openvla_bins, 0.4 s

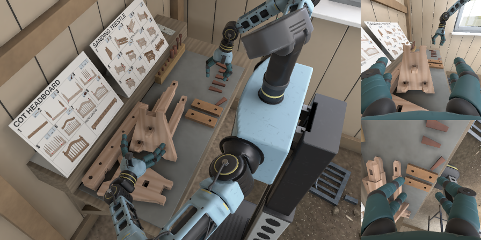R 167 -211 1424, -20 72 67, 97 22 6, 62, tips 19 -39 131, 19 39 131, -19 39 131, -19 -39 131. L -130 87 1092, 27 -70 66, 96 21 -17, 112, tips 19 71 128, 19 -71 128, -19 -71 128, -19 71 128. Base. Camera 1201, 0 -60 -80

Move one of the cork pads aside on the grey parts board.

116 156 126 140 97 80 150 128 128 128 128 128 128 128 128 128 128 128 128 128 128 128 128 128 128 255 128 128 128 128 128 128 128 128 128 128 128 128 128 128 128
